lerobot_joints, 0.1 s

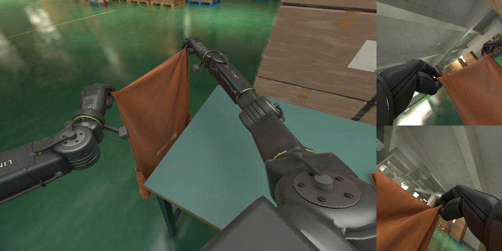R joints 59 44 -29 47 -38 16 94, 762 -476 280, 88 10 -46, 47 -4 88, 0, tips 7 44 100, 19 44 105, 2 51 108, -10 40 103, -23 42 92. L joints 87 24 -96 111 -11 -59 105, 573 -94 283, 68 -46 -56, -54 20 -82, 0, tips 13 -45 100, 18 -52 106, 2 -44 104, -11 -42 103, -23 -43 92. Torso joints 690. Base. Head -35 45. Camera 122 -49 563, 58 -40 -71, -57 -82 0
{"right_j1.pos": 58.8, "right_j2.pos": 44.1, "right_j3.pos": -29.5, "right_j4.pos": 46.5, "right_j5.pos": -38.4, "right_j6.pos": 16.0, "right_j7.pos": 93.9, "right_grip.pos": 0, "right_thumb_x.pos": 7.3, "right_thumb_y.pos": 44.4, "right_thumb_z.pos": 99.6, "right_index_x.pos": 19.1, "right_index_y.pos": 44.4, "right_index_z.pos": 104.8, "right_middle_x.pos": 1.7, "right_middle_y.pos": 50.5, "right_middle_z.pos": 107.7, "right_ring_x.pos": -10.3, "right_ring_y.pos": 39.8, "right_ring_z.pos": 102.5, "right_little_x.pos": -23.0, "right_little_y.pos": 41.8, "right_little_z.pos": 92.0, "left_j1.pos": 87.1, "left_j2.pos": 23.7, "left_j3.pos": -95.6, "left_j4.pos": 111.0, "left_j5.pos": -11.3, "left_j6.pos": -58.9, "left_j7.pos": 104.6, "left_grip.pos": 0, "left_thumb_x.pos": 13.0, "left_thumb_y.pos": -44.8, "left_thumb_z.pos": 99.6, "left_index_x.pos": 17.8, "left_index_y.pos": -51.7, "left_index_z.pos": 106.2, "left_middle_x.pos": 2.4, "left_middle_y.pos": -43.5, "left_middle_z.pos": 103.7, "left_ring_x.pos": -10.9, "left_ring_y.pos": -41.7, "left_ring_z.pos": 102.5, "left_little_x.pos": -22.9, "left_little_y.pos": -42.9, "left_little_z.pos": 92.0, "t1.pos": 690.5, "forward.pos": 0.0, "left.pos": 0.0, "turn_left.pos": 0.0, "pan.pos": -35.0, "tilt.pos": 45.1}

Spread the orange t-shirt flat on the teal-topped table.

{"right_j1.pos": 59.1, "right_j2.pos": 44.2, "right_j3.pos": -30.2, "right_j4.pos": 46.2, "right_j5.pos": -37.2, "right_j6.pos": 16.0, "right_j7.pos": 93.1, "right_grip.pos": 0, "right_thumb_x.pos": 17.3, "right_thumb_y.pos": 67.7, "right_thumb_z.pos": 83.8, "right_index_x.pos": 15.9, "right_index_y.pos": 26.2, "right_index_z.pos": 95.4, "right_middle_x.pos": 3.7, "right_middle_y.pos": 35.7, "right_middle_z.pos": 99.4, "right_ring_x.pos": -10.3, "right_ring_y.pos": 39.8, "right_ring_z.pos": 102.5, "right_little_x.pos": -22.9, "right_little_y.pos": 41.7, "right_little_z.pos": 92.0, "left_j1.pos": 87.1, "left_j2.pos": 23.7, "left_j3.pos": -95.6, "left_j4.pos": 111.1, "left_j5.pos": -11.4, "left_j6.pos": -59.0, "left_j7.pos": 104.7, "left_grip.pos": 0, "left_thumb_x.pos": 17.2, "left_thumb_y.pos": -66.3, "left_thumb_z.pos": 84.8, "left_index_x.pos": 16.3, "left_index_y.pos": -28.1, "left_index_z.pos": 95.7, "left_middle_x.pos": 3.7, "left_middle_y.pos": -36.6, "left_middle_z.pos": 99.9, "left_ring_x.pos": -11.0, "left_ring_y.pos": -41.6, "left_ring_z.pos": 102.5, "left_little_x.pos": -22.8, "left_little_y.pos": -42.8, "left_little_z.pos": 92.0, "t1.pos": 688.6, "forward.pos": -0.1, "left.pos": 0.0, "turn_left.pos": 0.0, "pan.pos": -34.9, "tilt.pos": 45.1}
